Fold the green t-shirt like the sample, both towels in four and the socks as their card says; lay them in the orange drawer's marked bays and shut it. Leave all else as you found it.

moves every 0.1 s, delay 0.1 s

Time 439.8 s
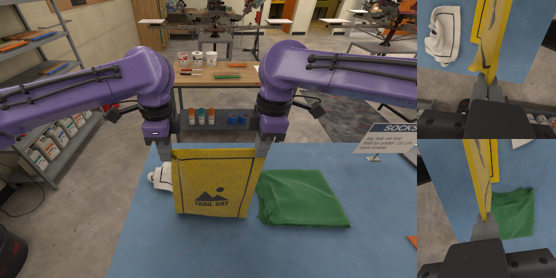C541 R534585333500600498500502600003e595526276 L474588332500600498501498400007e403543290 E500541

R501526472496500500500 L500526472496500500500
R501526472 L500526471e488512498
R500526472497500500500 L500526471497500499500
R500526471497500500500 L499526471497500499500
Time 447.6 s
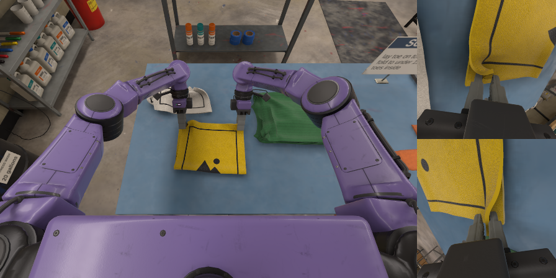C562 R535668349500585447500553585019e566579313 L474668352500585447500447415022e439589312 E500563

L500499501501500500500
R500498504504500500500 L500498504504500500500
R500496508508500500500e511488500 L500496508507500500500
R500494511510500500500e514485500 L500494510510500500500e483491502
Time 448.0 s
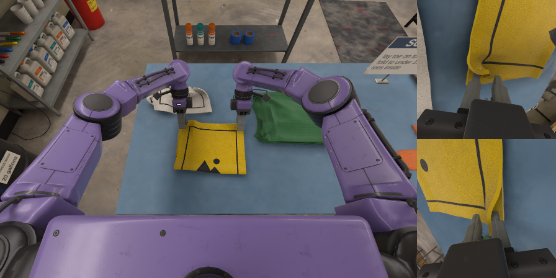C562 R535667350500586449500551586019e566578313 L474667352500586449500449414022e438588312 E500563

R500493511511500500500 L500493511511500500500
R500493511511500500500 L500492512511500500500
R500492511511500500509 L499492512511500500508
R502488510512500500500 L497488510512500500500
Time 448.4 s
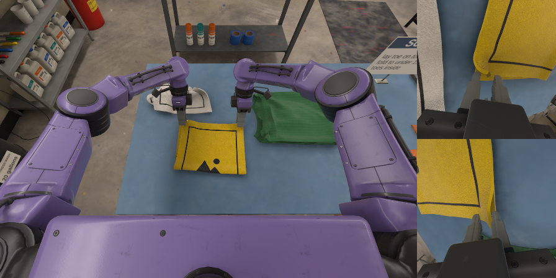C562 R535665354500592460500540592019e571573313 L474665357500592460500460408024e432585312 E500563

R505483508513500500510 L494483507513500500507
R507478506514500500500 L492479505514500500500
R507476505514500500509 L491478504514500500508
R506475505514500500500 L491477504514500500500
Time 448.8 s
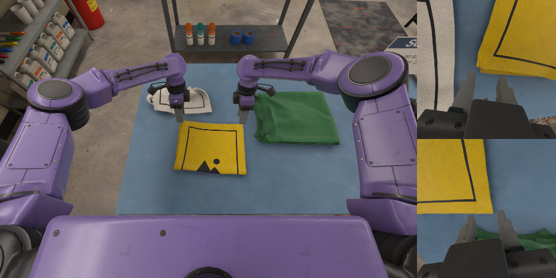C562 R536659357500597475500525597046e576564312 L472660359500597476500476403045e423578312 E500563

R506477505513500500500 L492479504513500500500e473484492
R504484504509500501500 L495485503509500500500
R502492502
L499498500501500500500
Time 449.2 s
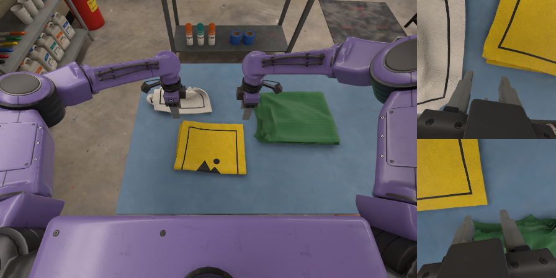C562 R538652359500599490500510599046e583553309 L470653361500599490500490401045e414572310 E500563

hold
hold
R494500499501494500500 L498500491501493500500
R488500498502487500503 L495500481502487501503
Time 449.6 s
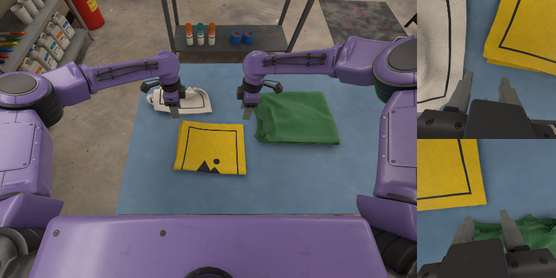C562 R538652358500599490500510599046e583553308 L469653360500600490501490400045e413571309 E500563

R483500497503482500500 L493500474502482501500
R482500497503481501500 L492499473502481501500
R482500498503481501500e496504502 L493499474502481501500
R483500499503481501504e497505502 L494500473502481501503
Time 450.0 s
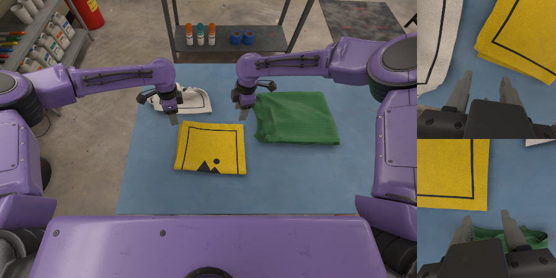C562 R533652358501600493479507598049e581553309 L467653352501600493521493403048e407568307 E500563

R483500498502481501500 L494500473502481501500e482492489
R482500498502481501500 L494500473502481501500e481495488
R481500497503481501500 L493499473502481501500e482495488
R481500498503481501504 L493499473502481501503e485493489
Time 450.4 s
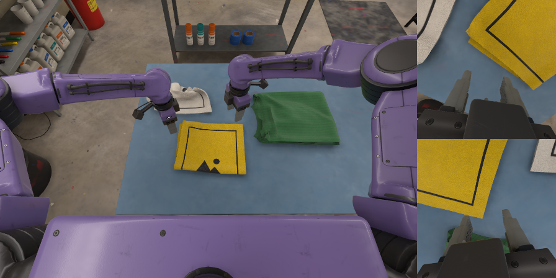C562 R526652357501600496457504590053e579555310 L465653343501600497544497410051e400565303 E500563

R482500498503481501500 L493500473502481501500
R482501498502481501500 L494500474502482501500
R480502497502481501500 L499502478501481500500
R476504496501481500500 L504505481500480499500
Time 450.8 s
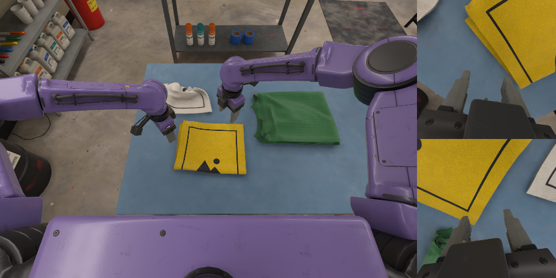C562 R520652357501600499437501578057e577556311 L462653334500600500563500422054e395562299 E500563

R474505495500480499500 L509507484499480499500
R473505495499480498500 L510508485499480498500e504502503
R473505496499480498500 L511508485499480498500e503504503
R473505495499480498500 L510508485499480498500
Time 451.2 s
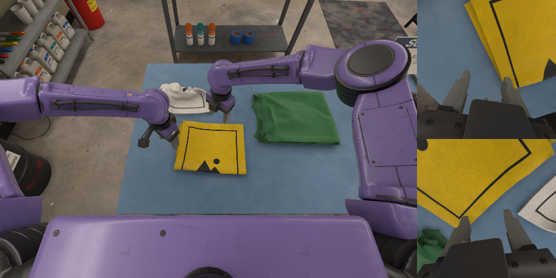C562 R511654355502600499420502560057e571558312 L465655328502600500580498440054e396561299 E500563

R473505495500480498500 L510507485499480498500
R473505495500480499500e480514502 L510508485499480498500
R473504496500480499500 L511508485499480498500
R473505495499480499500 L511507485499480498500
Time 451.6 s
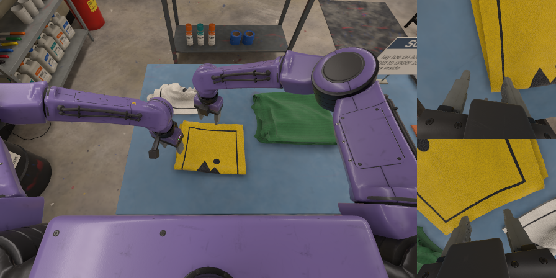C562 R501656354504600499408504539057e563562313 L469658323504600499592496462054e397562300 E500563

R473504495499480498500 L511507485499480498500
R474505495499480498500 L510507485499480498500e504504503
R473505495500479499500 L510508485499480498500
R473506496500481499500 L509507486499481498500
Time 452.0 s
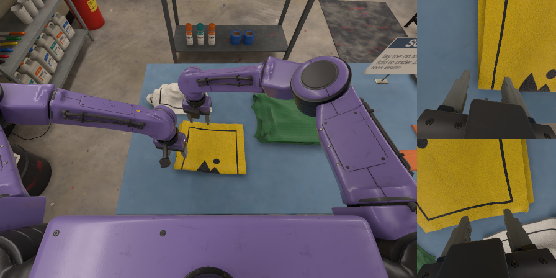C562 R492658352507600499401507515057e554567313 L472660317507600500599493486054e398562301 E500563

R473506497500487499500 L507505491500487499500
R472508499 L504502495500493499500
R472508499500498500500
R473509499
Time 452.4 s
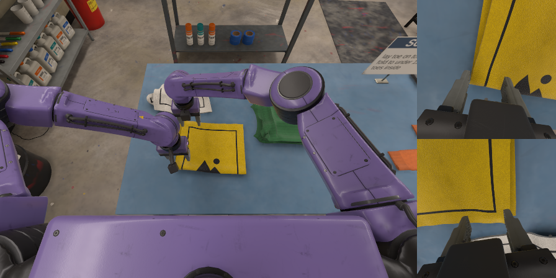C562 R482660351508600500400508500057e545571312 L475662314508600500600492501054e400563302 E500563

R481506500
hold
hold
hold
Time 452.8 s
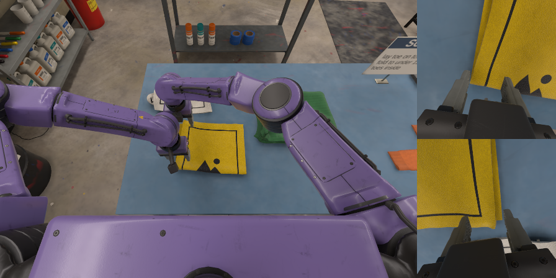C562 R476662351508600500400508500057e537575309 L475662314508600500600492501054e400563302 E500563

hold
hold
R499512500 L500513501
R499523500 L501524502
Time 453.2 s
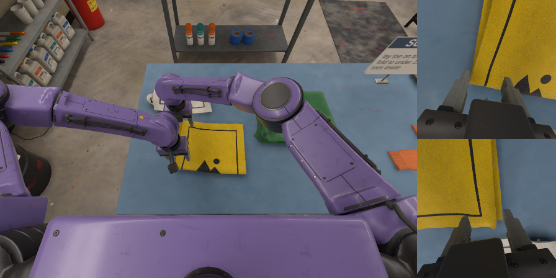C562 R476662351508600500400508500057e537575309 L475662314508600500600492501054e399563302 E500563

R499525500 L501525502e506517505
R499517501 L501516502
R499509500 L500509500
R499507499 L500507499
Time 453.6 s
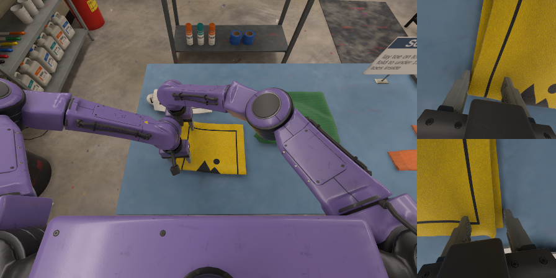C563 R476670351508600500400508500057e535581307 L475670315508600500600492501054e401568303 E500563

R500506499 L500506499
R501506500 L500506500
R501505500
Re502505500
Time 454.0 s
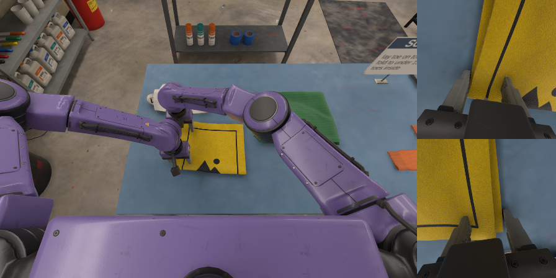C562 R476672351508600500400508500057e534582307 L475672315508600500600492501054e402570304 E500563

L500501500
hold
hold
R501501500500500500495 L501501500500500500496
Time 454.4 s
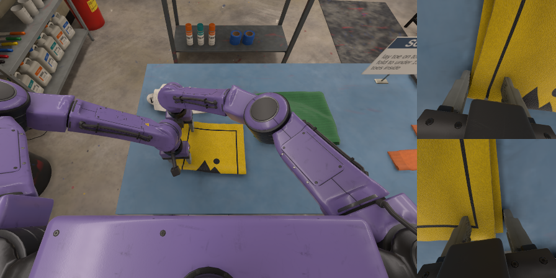C562 R476672351508600500400508500057e534583307 L475672315508600500600492501054e402570304 E500563

R502501500500500500490 L502502500500500500490
R503501500 L503502500
R503501500500500500494 L503501500500500500496
R504501501 L504501500
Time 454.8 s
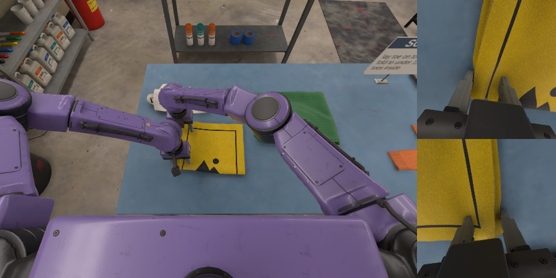C562 R477672351508600500400508500041e535583307 L475672315508600500600492501040e402570304 E500563

R504501501500500500495 L504501500500500500494
R505501501 L504501500
R505501501500500500495 L504501500500500501496
R505501501 L504501500
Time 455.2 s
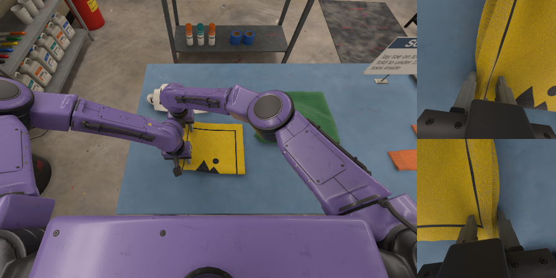C562 R478672351508600500400508500030e536583308 L477672315508600501600492501030e403570305 E500563

R505501501500500500495 L504501500500500500494
R505501500 L504501501
R504501500500500500494 L504501501500500500495
R504501500 L504501500
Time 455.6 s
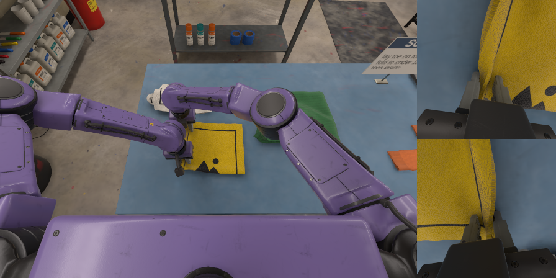C562 R479672351508600500400508500020e537582308 L478672315508600501600492500021e405570306 E500563

R505502501500500500490 L504501500500500500490
R505501501500500500490 L504501500499500500490
R505501501500500500494 L504502500499500500493
R504501501500500500494 L503502500499500500493
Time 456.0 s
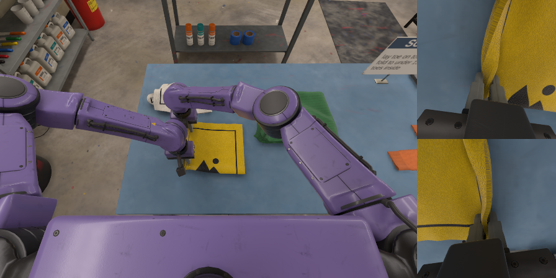C562 R480672351508600500400508500008e539581309 L479672315508600501600492500010e406570306 E500563

L502501500500500500495
L501501499500500500495
L501502499500500500495
hold
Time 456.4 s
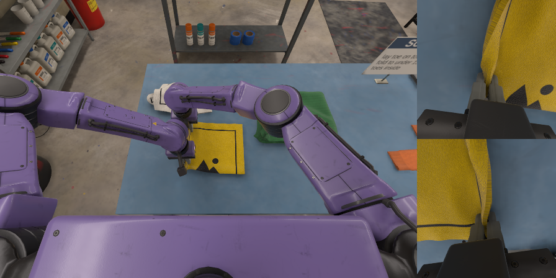C562 R481672351508600500400508500008e540581309 L480672315508600501600492500009e406570307 E500563

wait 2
R503496500 L502496500
R505490500 L504490500
R507485501 L506485500e500493500
R507483500 L508483499
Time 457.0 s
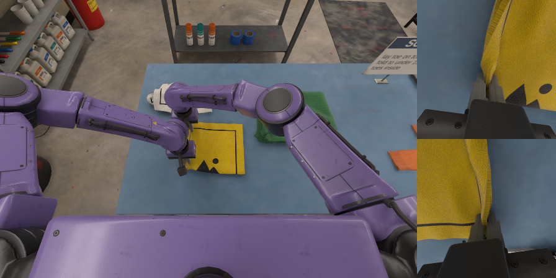C562 R482671351508600500400508500008e541579310 L480671315508600501600492500009e407569307 E500563

R509481500 L510481499
R512480500 L512480499
R514479500 L513479500
R514480500e519486505 L514480500
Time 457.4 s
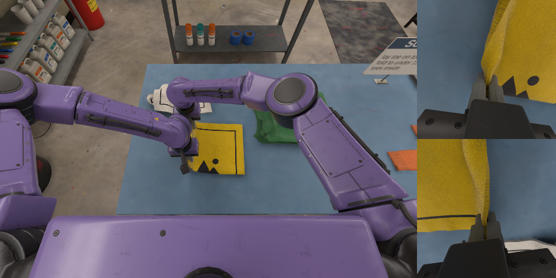C562 R485665351508600501400508500008e545574312 L483665315508600500600492500009e408566307 E500563

R510485500e514490502 L510486500
hold
hold
hold
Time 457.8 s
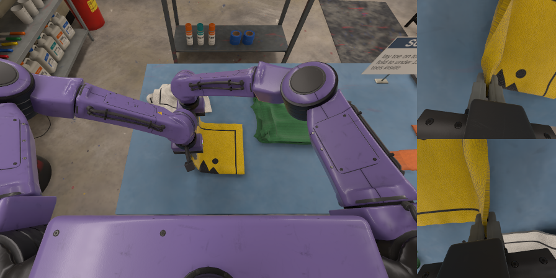C562 R488659351508600501400508500008e550569313 L487659315508600500600492500009e409562308 E500563

hold
hold
R508494500500500501500 L508494500500500501500
R515488500 L515488500
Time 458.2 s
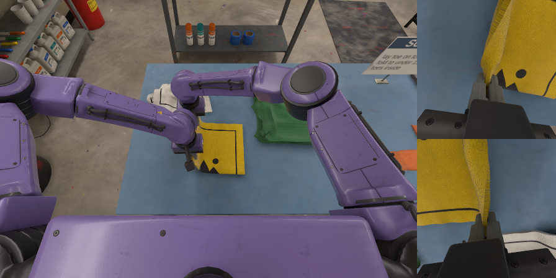C562 R488659351508600500400508500008e550569313 L487659315508600500600492500009e410562308 E500563

R520483501500500502500 L521483500500500502500e520491507
R522483500 L523483500500499502500e519491506
R523486499499500503500 L523486499500499503500e524493507
R524490499499500504500 L524490499500500504500e527493507
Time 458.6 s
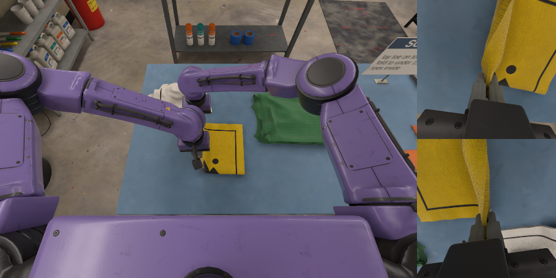C562 R494654351506600500400506500008e557565313 L493654315506600500600494500009e415560310 E500563

R524493499500500505500 L524493499500500505500e532496508
R525495499500500505500 L526495499500500505500
R526499499500500504500 L526499498500500505500
R528505498499500503500e530502496 L527504498500500504500
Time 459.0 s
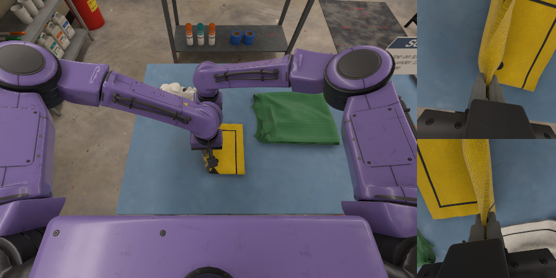C562 R503651351501600500400501500008e569561313 L501651315501600500600499501009e426558312 E500563

R528508498500500503500e531505495 L528508498500500503500
R528510498500500503500 L528510499500500503500
R526512499500500503500 L526512499500500503500
R524515499500500503500 L523515499500500503500
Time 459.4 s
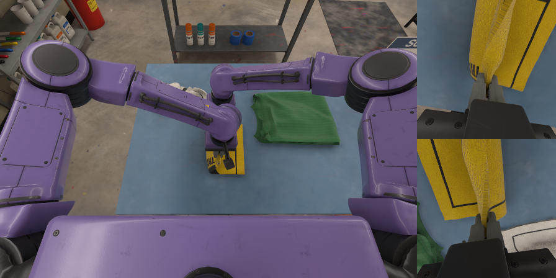C562 R512653350497600500400497500008e579562311 L511653314497600500600503501009e438559313 E500563

R521517499500500504500 L521516499500500503500
R519517500500500504500 L520517499500500503500e525517499
R516517500 L516517499e523515498
R513516500500500502500 L512516500501500502500e517514498
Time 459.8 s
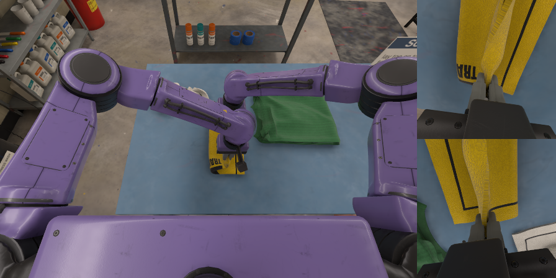C562 R520659350493600500400493500008e586565309 L519659314493600500600507501009e449564313 E500563

R510516499500500502500 L509516500
R508514499500500502500 L508514500500500502500
R505511499 L505510499
hold
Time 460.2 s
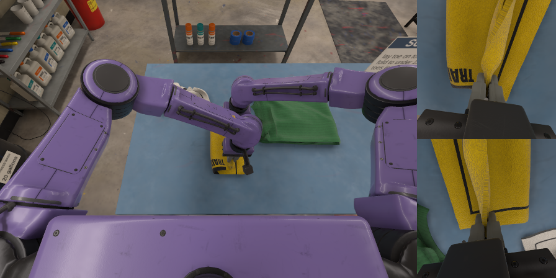C562 R524664350491600500400491500008e590568308 L523664314491600500600509501009e455568313 E500563

hold
hold
hold
R502500499 L502500498
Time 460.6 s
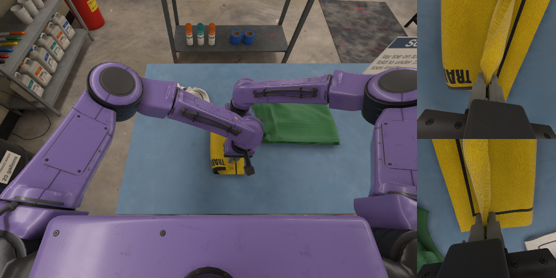C562 R525666350490600500400490500008e590569308 L523665314490600500600510500009e456569312 E500563

R505500497 L505501497
R508500496 L507501496
R508499496 L507500496
R506499497 L505500497
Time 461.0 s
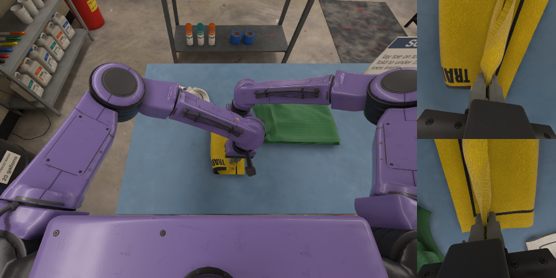C562 R526666349490600500400490500008e591568308 L525666313490599500599510501009e457569312 E500563

hold
hold
hold
R501500500500500500505 L502499500500500500510
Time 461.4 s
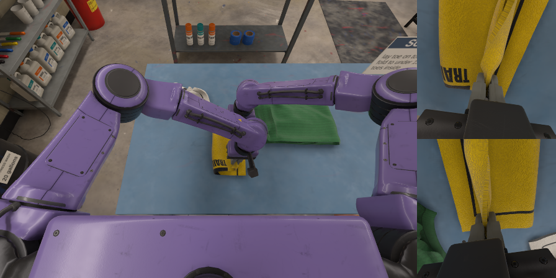C562 R528666348490600500400490500008e593568307 L526666312490599500599510501009e459569312 E500563

R503500500500500500512 L504499500500500500511
R505499500 L505499500
R506499500500500500510 L505499500500500500510
R505499500 L505499499
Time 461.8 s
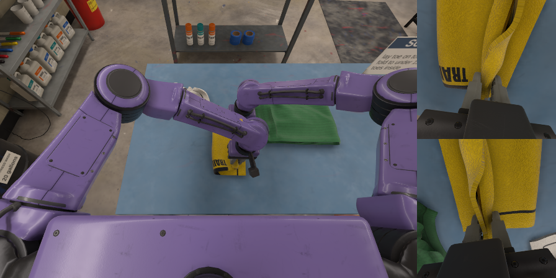C562 R528665348490600500400490500020e593568307 L527665312490599500599510501020e459569311 E500563

R505499500500500500510 L505499500500500500510
R506499500 L506498500
R507498500500500500510 L507498500500500500510
R508498500e508502496 L509498499e504505498
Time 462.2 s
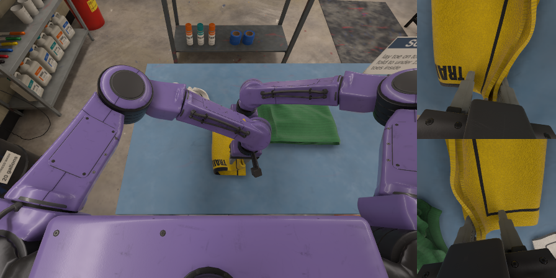C562 R530665348490600500400490500040e595567306 L529665312490599500599510501040e461569311 E500563

R509498500500500500510 L509498500500500500510e507504498
R509498500 L508498500e507503498
R509498499 L508498500e506502498
R511497499 L511498500
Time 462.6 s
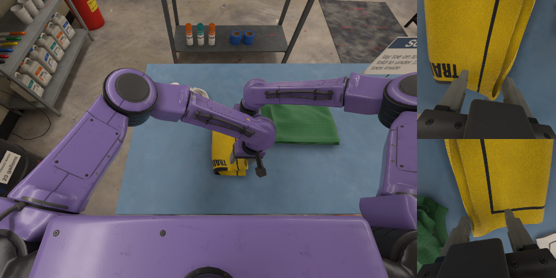C562 R533665348490599500401490500060e597568305 L532664312490599500599510500060e463571310 E500563

R513497499 L514497500
R515496500 L516496500
R516495500 L516494500
R514488501 L514488500
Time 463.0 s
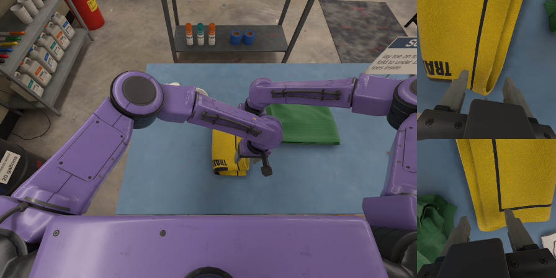C562 R538663348490600500400490500060e601567303 L536663312490599500599510501060e467571309 E500563

R510482500 L511482500
R507477500 L508477500e502491499
R506477500 L507477500
R504483500 L505483500
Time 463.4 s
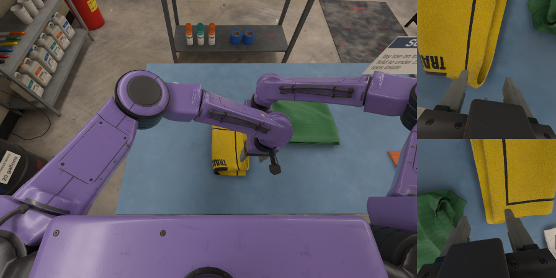C562 R542658348490599500401490500060e604564300 L540658312490599500599510500060e469569308 E500563

hold
hold
hold
hold
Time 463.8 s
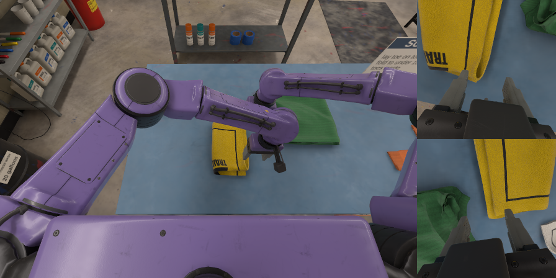C562 R543654348490599500401490500060e605562299 L542654312490599500599510501060e470568308 E500563

B500500505
B500500519
B500500537
L498500501 B500500549
